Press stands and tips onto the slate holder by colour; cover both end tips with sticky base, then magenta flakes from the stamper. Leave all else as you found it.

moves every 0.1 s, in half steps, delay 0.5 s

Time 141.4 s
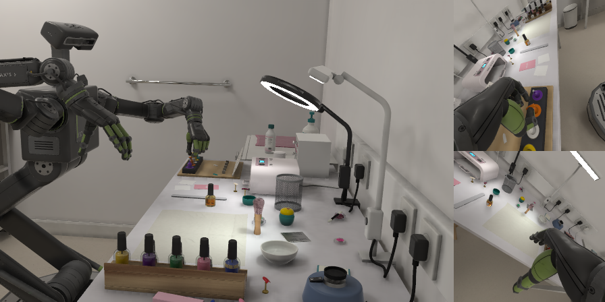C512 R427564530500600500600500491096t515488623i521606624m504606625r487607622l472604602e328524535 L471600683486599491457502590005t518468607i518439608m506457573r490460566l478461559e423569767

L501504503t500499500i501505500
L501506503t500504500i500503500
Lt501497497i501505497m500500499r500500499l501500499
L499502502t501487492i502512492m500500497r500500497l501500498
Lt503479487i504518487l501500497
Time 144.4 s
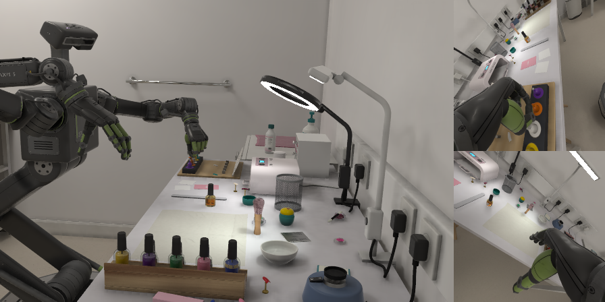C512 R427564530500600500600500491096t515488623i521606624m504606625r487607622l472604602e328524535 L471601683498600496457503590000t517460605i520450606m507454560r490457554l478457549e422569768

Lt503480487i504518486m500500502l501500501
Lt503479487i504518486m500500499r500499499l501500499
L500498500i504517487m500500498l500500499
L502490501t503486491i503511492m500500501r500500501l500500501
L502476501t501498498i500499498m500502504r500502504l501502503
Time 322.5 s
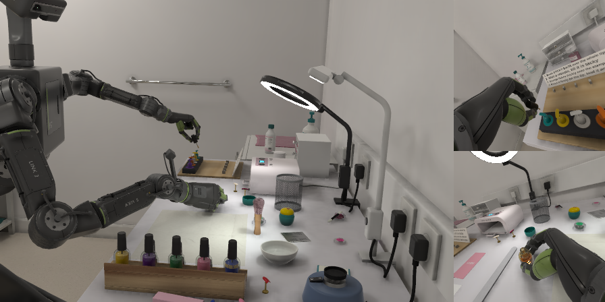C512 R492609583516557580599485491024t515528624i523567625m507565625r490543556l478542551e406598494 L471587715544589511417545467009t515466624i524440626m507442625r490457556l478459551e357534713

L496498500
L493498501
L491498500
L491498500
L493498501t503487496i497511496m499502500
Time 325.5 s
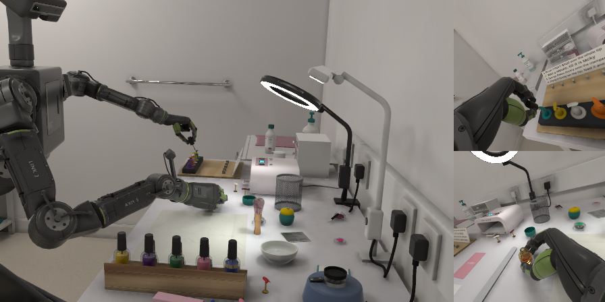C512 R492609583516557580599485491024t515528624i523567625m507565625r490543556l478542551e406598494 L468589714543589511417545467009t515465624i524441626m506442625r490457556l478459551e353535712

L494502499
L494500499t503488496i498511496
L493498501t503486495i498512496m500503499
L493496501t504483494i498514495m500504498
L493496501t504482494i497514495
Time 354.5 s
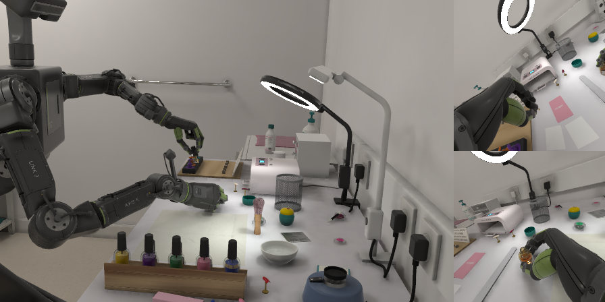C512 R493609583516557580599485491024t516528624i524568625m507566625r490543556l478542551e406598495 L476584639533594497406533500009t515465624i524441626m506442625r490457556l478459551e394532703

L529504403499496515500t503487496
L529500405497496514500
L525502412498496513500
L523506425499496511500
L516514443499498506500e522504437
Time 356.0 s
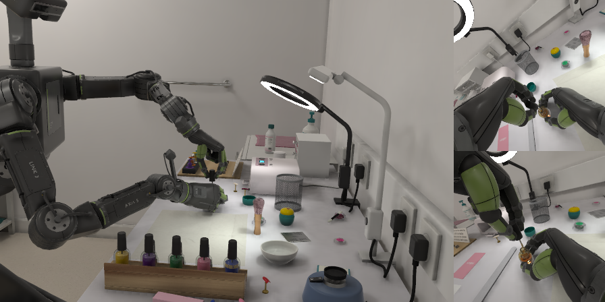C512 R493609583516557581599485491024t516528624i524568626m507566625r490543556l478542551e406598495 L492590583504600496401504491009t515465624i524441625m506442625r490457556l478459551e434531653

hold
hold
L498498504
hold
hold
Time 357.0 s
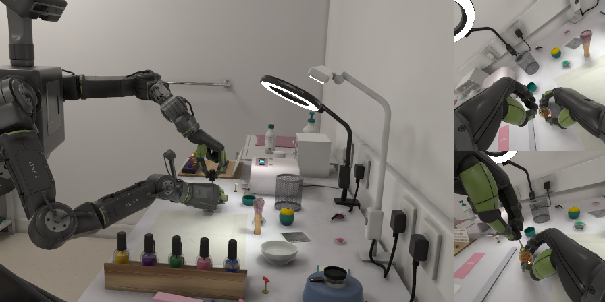C512 R493609583516557581599485491024t516528624i524568626m507566625r490543556l478542551e406598495 L492589583505600496401504491009t515465624i524441625m506442625r490457556l478459551e434531653

L497528496
L498532499
L499526502
L499516502
L497510501500496500500
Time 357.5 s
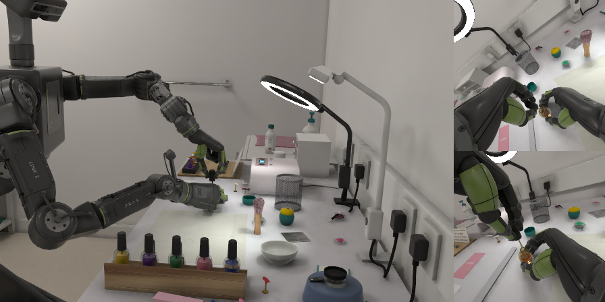C512 R493609583516557581599485491024t516528624i524568626m507566625r490543556l478542551e406598495 L492590583505600497401505491009t515465624i524441625m506442625r490457556l478459551e434531653

L497506501500486500500
L498502499500464500500
L498502499500442500500t503486495i498511496e509504444
Re502500501 L498502499500428500500
L500502500500420500500e505534418
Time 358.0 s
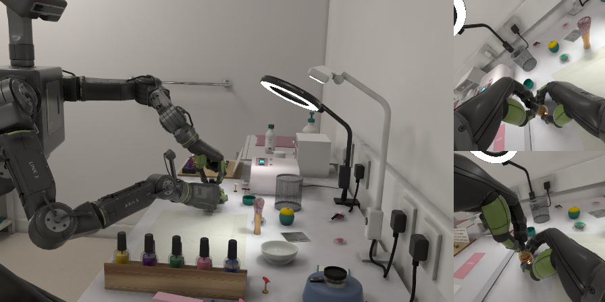C512 R493609583516557581599485491024t516528624i524568626m507566625r490543556l478542551e406598495 L492597583506600501401506491009t515465624i524441625m506442625r490457556l478459551e434535651

L500502500500414500500t506485495i497512496m500505498
L496504503500416500500
L495500502500446500500t506485495
L496500503502480501500m500504498
L498500504502496501500
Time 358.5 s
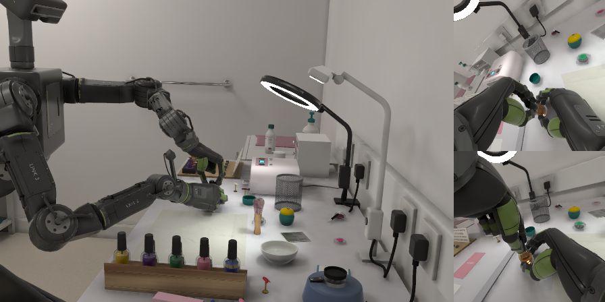C512 R492609583515557581599486491024t516529624i524568626m507566625r490543556l478542551e406599494 L492598583505600502411505455008t513465623i524441625m506441625r490457556l478459551e436536640

Lt505486496i498512496m500503499
hold
hold
Lt504488496i498511496m500503499
Lt504490497i498510497m500502499
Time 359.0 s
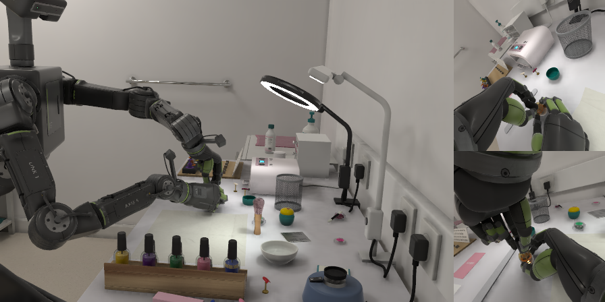C512 R492609583516557581599485491024t515529624i524568626m507566625r490543556l478542551e406598495 L492599583502600504449505414009t515465624i523441626m506442625r490457556l478459551e435543623

Lt504491497i498509497
Lt504492497i498508497
Lt504493498i498507497m500501499
L499498502500506500500i498508497
L499498502500514500500t504489497i498509497m500503499
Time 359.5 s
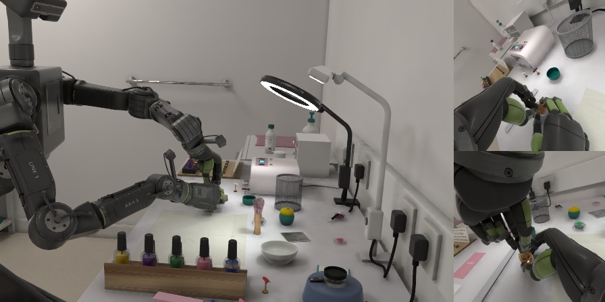C512 R493609583516557581599485491024t515529624i524568626m507566625r490543556l478542551e406598495 L492599583502600505449505414009t515465624i524441626m507441625r490457556l478459551e435543622

Rt501528489m499487495 L499500502498538499500t504484495i498511496m499505498
L499502502498566499500t504483494i498512496e504508573
L498502504500584500500t503484494
L498502504500592500500t502485495i497512496m500503499
L499502502500598500500t500486495m501502499
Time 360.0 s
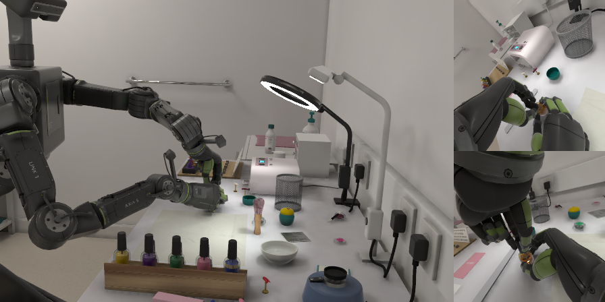C512 R493609583516557581599485491024t515529624i524568626m507566625r490543556l478542551e406598495 L492599583502600505448505415010t515466624i524441625m507441625r490457556l478459551e435543623

L499502502500598500500
L497502501500598500500t498487496m501500500e479492583
L497502501499596502500t496488496i498512496m500498501
L497502501499588502500t494488496
L497504501497578501500i498512496
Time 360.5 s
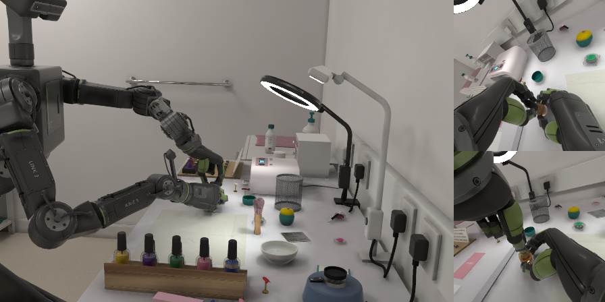C512 R493609583516557580599486491024t515529624i524568626m507566625r490543556l478542551e406598495 L492599583504600503413505451008t518464624i525440626m506443624r490457556l478459551e435543642

L498504499497572501500
L500504500500570500500
L500504500500568500500t495488496i498513495m501501500
L498504499499566502500
L498504499499570502500e505554467
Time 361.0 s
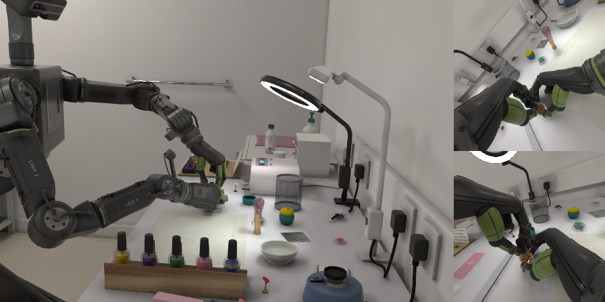C512 R493609583516557580599485491024t515528624i524568626m507566625r490543556l478542551e405598495 L492599584505600499409505542008t519464624i523439626m506444624r490457556l478459551e431541661

L498504499499574502500e509562444
L498504499499572502500
L498504499501568503500
L498504499501566503500
L496504498499550502500
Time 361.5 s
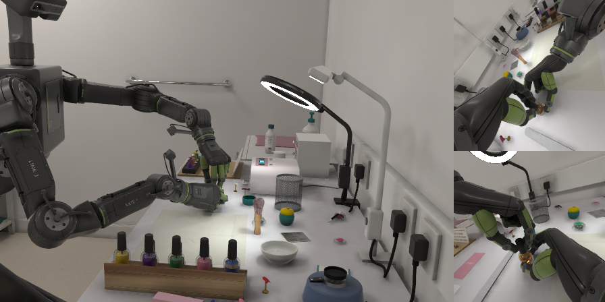C512 R493609583516557580599485491024t515528624i524568626m507566625r490543556l478542551e405598495 L493599584503600496451505587008t517465624i523439626m506443624r490457556l478459551e430544662

L494502499500524500500t495487495
L495502502500508500500
Rt499529489m499488496 L495504502
hold
Lt497486495
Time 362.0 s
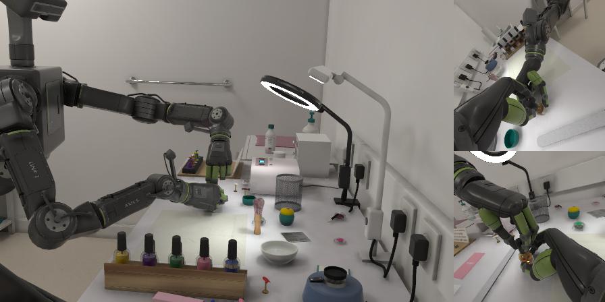C512 R493609583516557580599486491024t516528624i524568626m507566625r490543556l478542551e405598495 L493599583500600495506505600008t517465624i524440626m506443624r490457556l478459551e434550644

Lt498485495i498513496m500503499
hold
hold
Lt499492498i499506498m500501500
Lt500500499i500499500m501500500
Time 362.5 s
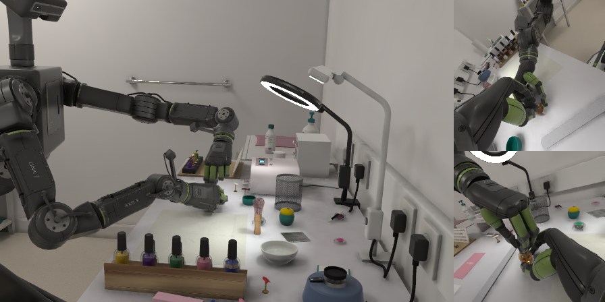C512 R493609583516557580599486491024t515528624i523568626m506566625r490543556l478542551e405598495 L493599583500600494522506597009t515465624i524440625m506442625r490457556l478459551e435549639

Lt500502500i500497500m500498500
Lt500504500i499496500m500495500
Lt499507500i499493499m500491500r500501502l500501501
Lt499508501m500490501r500502506l501503503
Lt500505501i500496500m500494501r500501504l501502505
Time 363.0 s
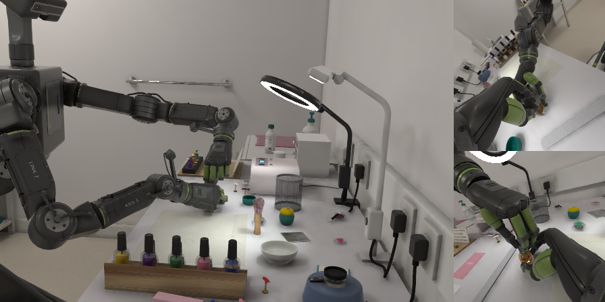C512 R493609583516557580599486491024t515528624i523568626m506565625r490543556l478542551e405598495 L493599583500600494522506597008t515465624i524441626m506442625r490457556l478459551e435549639

Li500499500r500501503
L499496502502486501500m500501500r500501505l500500502
L499494502506460501500l500499503
L498494504509442500500r500500504l500500504
L495492502507436499500l500500503e483496576
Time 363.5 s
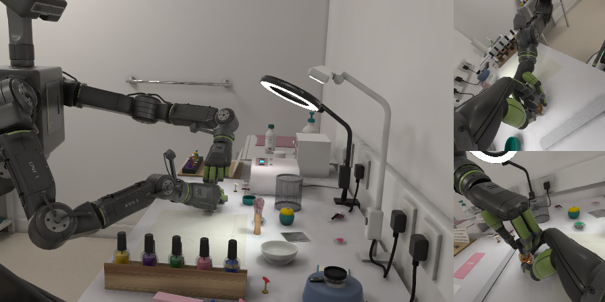C512 R493609583516557581599486491024t515528624i523568626m506566625r490543556l478542551e405598494 L493600583499600494522506597020t515471624i523435625m506436625r490458557l478459551e434550639

L495494502503428499500r500500501e483488572
L497494501501424498500
L497498501498422499500m500499500
L496498498498422499500e493492523
L496498498498422499500m500498501e494514508
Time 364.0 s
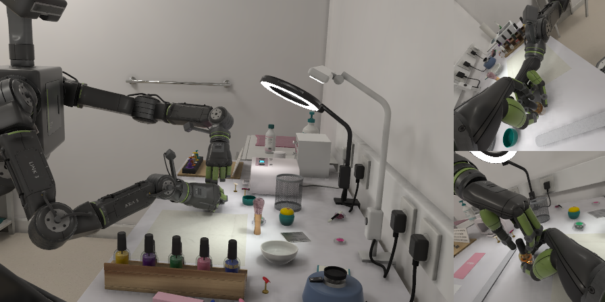C512 R493609583516557581599486491024t515528624i523568626m506566625r490543556l478542551e405598494 L493600584499600499498501600026t515474625i523433625m506433625r490460565l479460558e433551648

L496498498498420499500
L498498499500416500500
L499496497500410500500
L499496497500400500500m500501499e518504440
L498498499500392500500
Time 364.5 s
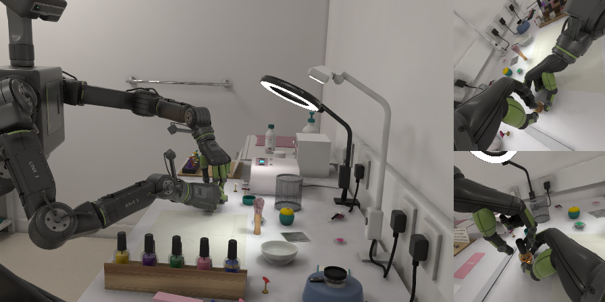C512 R493609583515557581599486491024t515528624i523568626m506566625r490543556l478542551e406598494 L492599584500600500436500576026t515474625i523433625m506433625r490460566l478461559e430547662

L498498499500388500500e520502405
L498500499500388500500e516496394
L498498499502390501500e512482384
L498498499502398501500t500494499i500505500m500504500e504480386
L498496499503434499500i500509500
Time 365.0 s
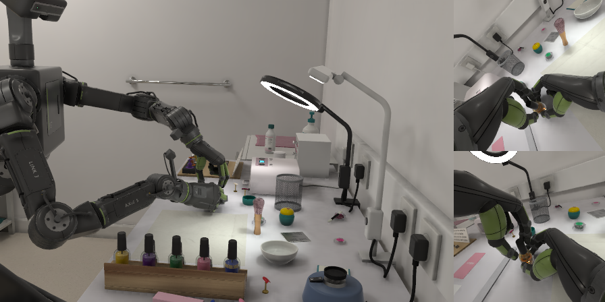C512 R493609583516557581599485491024t514528624i524568626m506566625r490543556l478542551e406598494 L492599583500600500401500517027t515474625i523433625m506432626r490460566l478461559e432550655

Li500504500m500504500
L496498503500496500500t500497500i500505500m500504500
Lt500498500i500499500m500504500
Lt500498500m500504500
Li500501499m500500501
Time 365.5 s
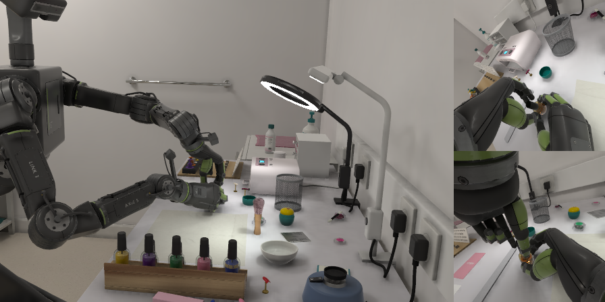C512 R493609583516557581599486491024t514528624i524568626m506566625r490543556l478542551e406598495 L492599583500600499440499420025t515473625i523433625m506434625r490460566l478461559e435548628

Lt501489497i499508498m500504498r500500499l501500499
Lt502482494i498512497m500508496r500500497l501500497
Lm500507496
L499498502500508500500t502482493i498512496m499507497r500500497
L499498502500544500500t502481492i498513495m499507496r500500497l500500498
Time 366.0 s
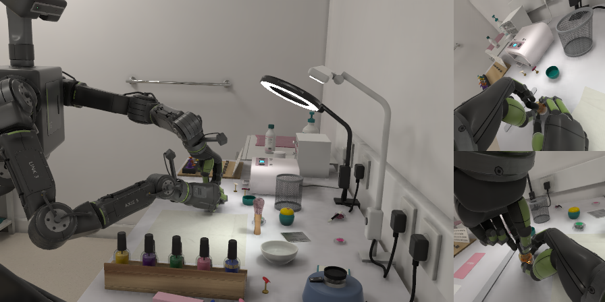C512 R492609583516557581599485491024t514528624i524568626m506566625r490543556l478542551e406598495 L492599583500600500449500414013t515467624i524438626m506440625r490460566l478461559e435548624

L498498504500584500500t502480492i498514495m499508496l500500498e504490593
L497498505499606502500t501482493m500507497r500500497l501499498
L497498505499610502500t500482493r500500497l501499498
L498498504499610502500m500504498l500499498e485488599
L499498502500608500500t498481493m500503499r499499498l500500498
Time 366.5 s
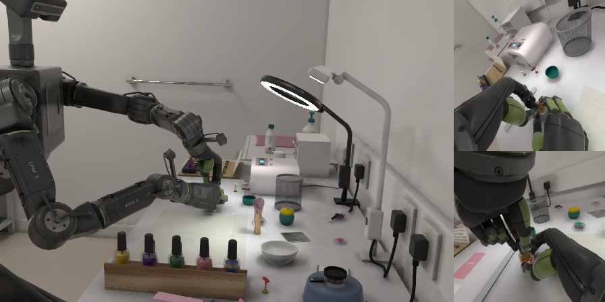C512 R493609583516557581599485491024t514528624i524568626m506566625r490543556l478542551e406598495 L492599583500600500447500415009t515465623i524439626m506442624r491460563l479461556e435548625

L499498502500600500500i497515495m500504499r499499498l500499498
L499500502499592502500t497480492e486486547
L499500502499584502500t496482493r500499499l500499499
L499500502497578501500t496485494i498514495m500503499r500498499
L499500502499574502500t495487495i498513496m501502499
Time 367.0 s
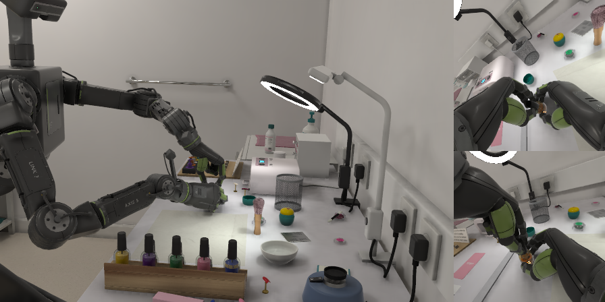C512 R493609583516557581599485491024t514528624i523568626m506566625r490543556l478542551e405599494 L492599583500600500401500489007t518464623i524439626m506445623r491460559l479460553e433545651

L500502500499574502500t495488496i498512496m501501500
L500502500499576502500t495489496m501501500
L500502500501576503500t494490496m500500501
L498502499501576503500i498511497m500499501
L498502499501574503500t494493497m500497501
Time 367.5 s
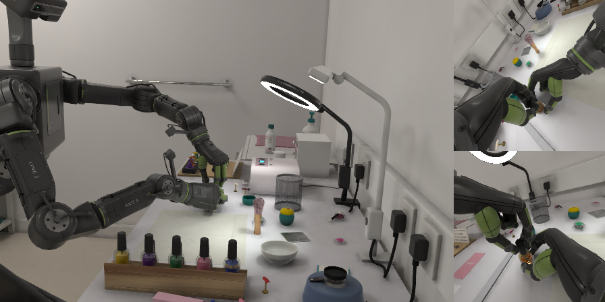C512 R493609583516557581599485491024t514528624i523567626m506565625r490543556l478542551e405599494 L492599584501600501421500561007t518464623i524438626m505445624r490459557l479459551e430543662

L499502502502572501500t495491497i498511496m501498501
L497500501500556500500
L497500501500530500500t498489497i498511496m500501500
Lt499494499i499506499
Lt500499500i500500501m499500500
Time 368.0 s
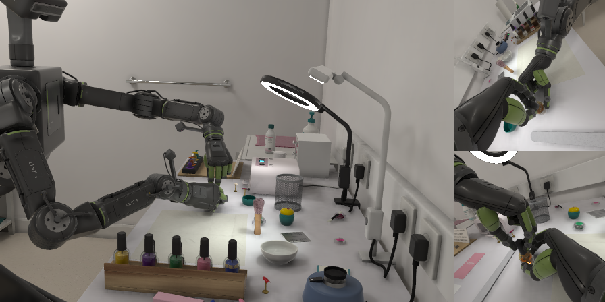C512 R492609583516557581599485491024t514528624i523567626m506565625r490543556l478542551e405599495 L493599584500600500483500599007t517464624i524439626m506445624r490458556l478459551e432549653

Lt500502500i500498500m500497500
Lt500504499i500496499m500495500
Lt500508500i500493499m501490500r500501502l500501501
Li500493499m501489500r500503503l501503503
Li500497500m501493501r500502506l500502505
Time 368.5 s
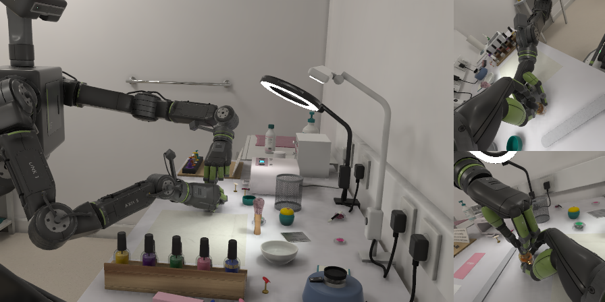C512 R493609583516557581599486491024t515528624i523568626m506565625r490543556l478542551e405599495 L493599583500600499522501597008t515465624i524439626m506443625r490458556l478459551e435548638

Lm500498501r500501504l500501503
Li500502500r500500503l500500502
Lr500500502l501500502
Lr500500502
Lr500500502
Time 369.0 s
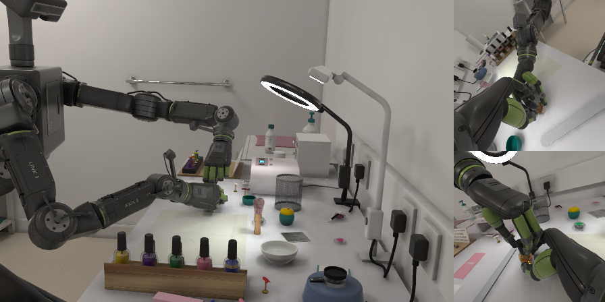C512 R492609583516557581599486491024t514528624i523567626m506565625r490543556l478542551e406599494 L493599583500600500522500597023t515472624i524432626m506434624r490459558l478460552e435548638

Lr500500502l500500502
L498498504500484500500r500500502
L498498504500456500500e491506569
L496498505500436500500r500500501l500500501
L495496502498430499500
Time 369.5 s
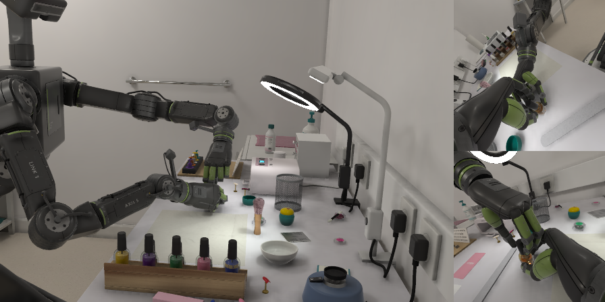C512 R492609583516557581599486491024t514528624i523567626m506565625r490543556l478542551e406599494 L493599583500600500522500597026t515474624i524433626m506432625r490460563l479461557e435548638

L496496500499426497500
L497496501499422497500
L497498501498422499500
L496500498497424501500e497488516
L496498498497426501500e496518503
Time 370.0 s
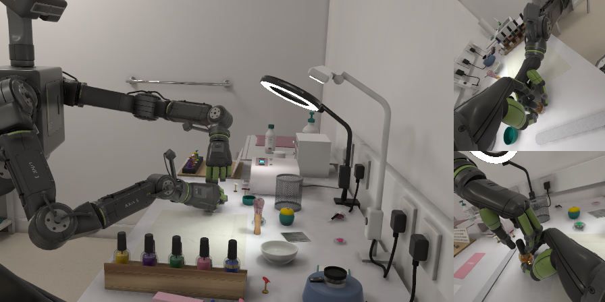C512 R493609583516557581599486491024t514528624i523567626m506565625r490543556l478542551e406599494 L493599584500600501495499600026t515474624i524433625m506432625r490460565l479461559e433548650

L498498499500420500500e499530488
L500498500500414500500
L499496497501406498500
L499496497501398498500
L499496497500392500500e521504417
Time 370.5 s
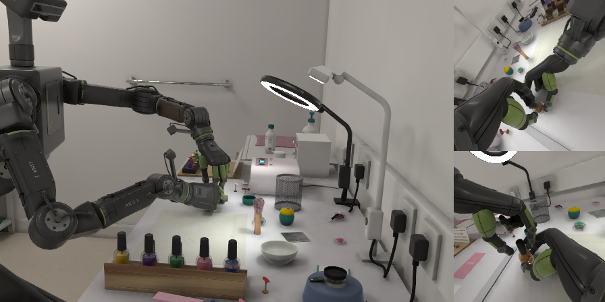C512 R493609583515557581599486491024t514528624i523568626m506565625r490543556l478542551e406598494 L492599584500600500438500579026t515474624i524433625m506433625r490460566l478461559e430545662

L498498499500390500500
L496500498502390501500e515494392
L496500498502390501500e510482385
L498496499503402499500t500493500i500505500m500505500e503470393
L497496501503444499500t500491500
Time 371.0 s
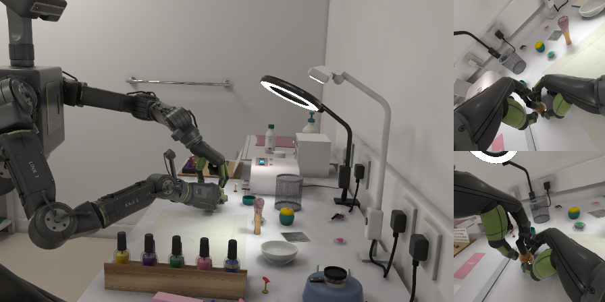C512 R493609583516557581599485491024t514528624i523567626m506565625r490543556l478542551e406598494 L492599584500600500401500512026t515474624i524433625m506433625r490460566l478461559e432550654

L496496503500480500500t500496500i500506500m500505500
L498498504t500497500i500506500m500505500
Lt501495499i499504499m500504499
Lt502479492i498510496m500510495r500499498l501499498
Lt503478491i498510495r500500497
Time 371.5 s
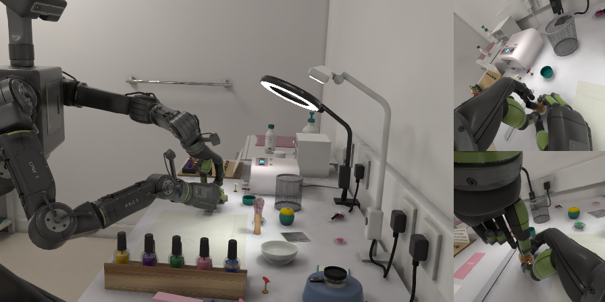C512 R493609583516557581599486491024t514528624i523567626m506565625r490543556l478542551e406598495 L492599583500600500442500419024t515473624i524434626m506433625r490460566l478461559e435547627

Lt502482493i498510496l501499497
L499498502500514500500t503481492i498512495m499508496r500500497
L499496502500554500500t503480492r500500497l500500498
L498496504500592500500i498512496r500500497l500500498e504488596
L499498506500608500500i498513496r500500497l500500498
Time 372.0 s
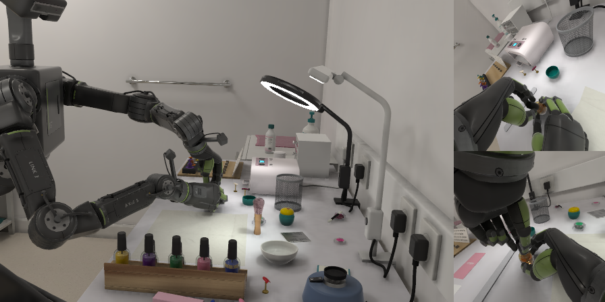C512 R493609583516557581599485491024t514528624i524567626m506565625r490543556l478542551e406598495 L492599583500600500449500414010t515465624i524439625m506442624r490460565l479461559e435547624

L498498504499610502500t500477490i498515495m500507497l500499498e488488606
L499498502499610502500t499475489i498517494r500499497l500499498
L499498502497608501500t498475488i497517493m500506497l500499498e480490586
L499498502498600499500t498474489i497518493m500507497l500499498
L499498502498592499500t498476490r499499499e486486547
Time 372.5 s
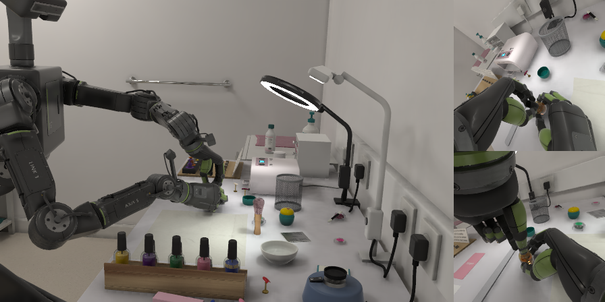C512 R493609583516557581599486491024t515528624i523568626m506565625r490543556l478542551e406598495 L492600583500600500422500438008t517464623i523439625m505443623r490460561l479460555e435546635

L499498502499584502500t497477491i498518494m500506498r499499499
L499500502499578502500t496482493i498514496m500504499l500500499
L500500500500574500500t496487495i498510497m500502499r500499499
L499500502500574500500t496491496i498508497m501500500
L499500502500576500500t495492497r500498499
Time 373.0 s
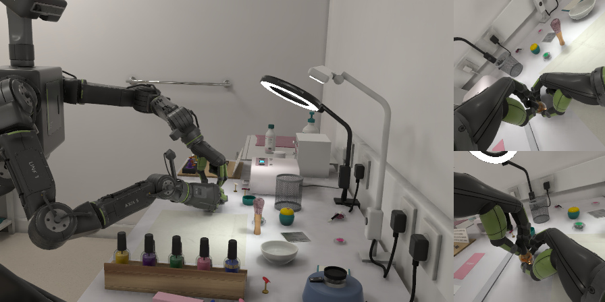C512 R493609583516557581599486491024t514528624i523568626m506565625r490543556l478542551e406599494 L492599584500600500405500530006t518463623i523438625m505445623r491459557l478459552e432543659

L500500500499576502500t495493498i498510497m501499501
L498500499499576502500t495491497i498511497m500501500r500499500
Rt501529489i497480493 L498500499500574500500t496489496
L498500499500572500500t498487495i498512496m500502500
L497500501500552500500t501486495i498513496m500502500
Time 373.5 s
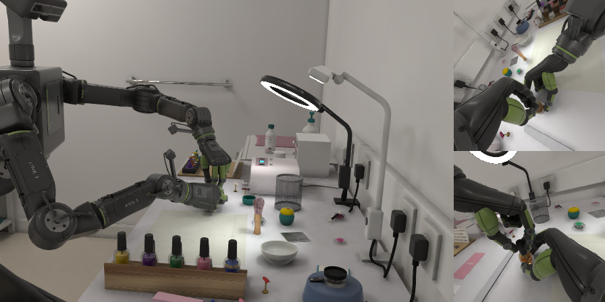C512 R493609583516557581599485491024t514528624i523567626m506565625r490543556l478542551e405599494 L493599584500600500442500581007t517463624i525438626m505444624r490458556l478458551e431545661

L496500503500524500500t501487496i498512496
Lt500494499i499505499m500501500
L497500505503500499500t500501500i500499500m500499500
Lt500502500i500497500m500497500
Lt500504500i500495500m500494500
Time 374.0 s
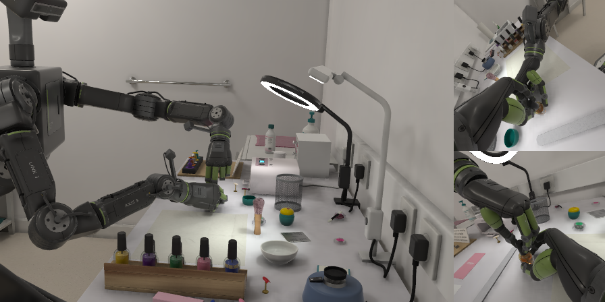C512 R492609583516557581599485491024t514528624i523567626m506565625r490543556l478542551e405599495 L493599583500600499505501600007t512463623i524439626m506444623r490457556l478458551e434548643

Lt501508500i499493499m500490501r500501502l500501501
Lt502508500i499496499m501488501r500502506l501502505
Lm501490501r500501504l500501504
Lt502503501i500501500m501497501r500502506l500500505
Lr500501505l500501504
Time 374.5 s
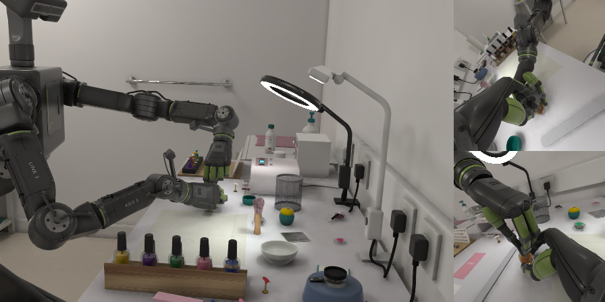C512 R492609583516557581599485491024t514528624i522567625m506565625r490543556l478542551e405599495 L493599583500600499522501597008t512464624i525438626m506445624r490457556l478458551e435547638

Ll501501504
hold
Lr500500501
Ll500500501
L499498502500480500500
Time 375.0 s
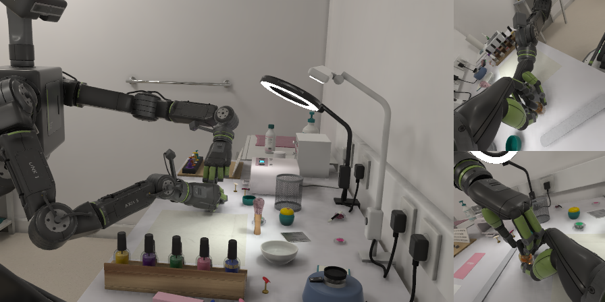C512 R493609583516557581599485491024t514528624i522567625m506565625r490543556l478542551e406599494 L493599583500600500522500598027t514473624i524432625m507431625r490458561l478460555e435548638

L499498502500452500500e489504573
L496498505501434498500
L494496504499428497500
L496498500498426499500
L497498501498424499500m499500500
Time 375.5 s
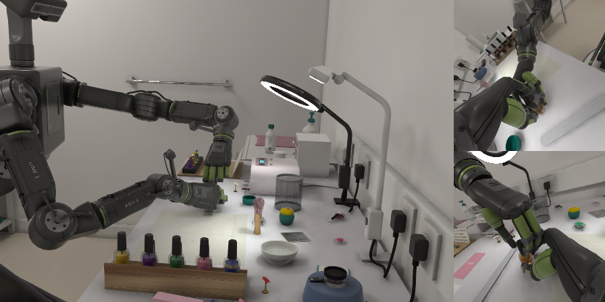C512 R493609583516557581599485491024t514528624i522567625m506565625r490543556l478542551e406599494 L493599583500600500522500598026t515474625i524433625m507432625r490459566l479461559e435547638

L498496499498424499500e493464532
L496496498498426499500
L496498498498428499500e501484503
L496498498497424501500
L496498498497418501500
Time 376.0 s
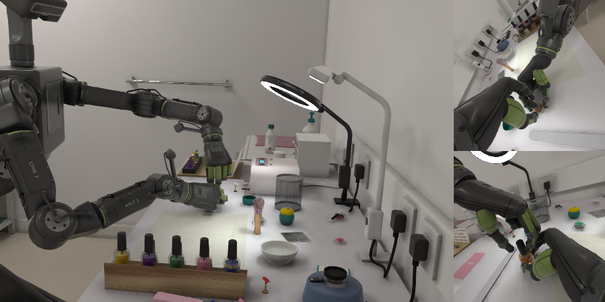C512 R493609583516557581599486491024t514528624i522567625m506565625r490543556l478542551e406598494 L493599584500600501473499596026t515474625i524433625m507433625r490459566l478461560e431547658

L499496497500412500500e517492457
L499498497501402498500
L499496497501392498500
L499496497500388500500e518506404
L500498500500390500500
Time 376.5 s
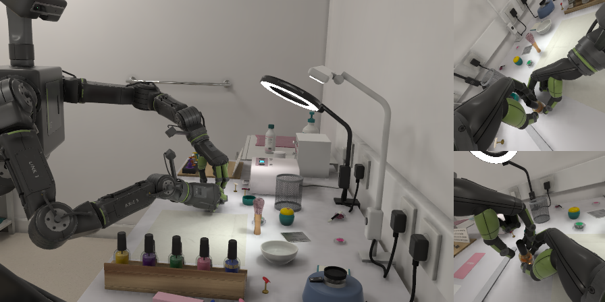C512 R493609583516557581599485491024t514528624i522567625m506565625r490543556l478542551e406598494 L492600584500600500415500552026t515474625i524433625m506433625r490459566l478461560e431541662

L498498499500390500500
L496500498502398501500t500494500i500505500m500505500
L496500500501438503500
L495500502499478502500t500494500i500505500m500505500
Rt500529489i499481494 L497498505500496500500t500495500i500505500m500505500
